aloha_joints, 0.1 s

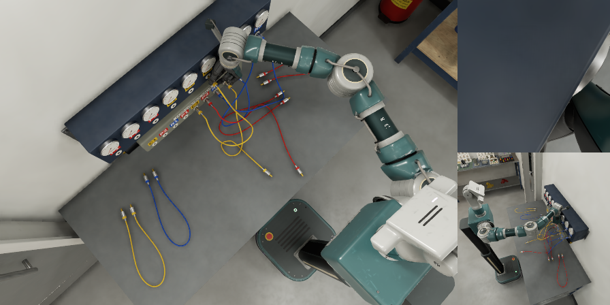R joints 96 18 -98 52 -81 82 -51, 711 -53 331, 14 65 -74, -3 -75 -66, 11, tips 15 34 123, 23 60 125, 6 60 124, -10 43 55, -22 42 51. Torso joints 865. Base. Camera 331 238 1322, 16 -15 -97, -69 -73 0
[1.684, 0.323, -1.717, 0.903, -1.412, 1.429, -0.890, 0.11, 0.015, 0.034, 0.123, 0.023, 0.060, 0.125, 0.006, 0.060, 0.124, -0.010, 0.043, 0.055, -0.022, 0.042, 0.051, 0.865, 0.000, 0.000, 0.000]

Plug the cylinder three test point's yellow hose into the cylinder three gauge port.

[1.682, 0.310, -1.716, 0.878, -1.411, 1.431, -0.900, 0.00, 0.016, 0.050, 0.118, 0.022, 0.052, 0.123, 0.006, 0.052, 0.121, -0.010, 0.043, 0.056, -0.021, 0.041, 0.051, 0.865, 0.000, 0.000, 0.000]
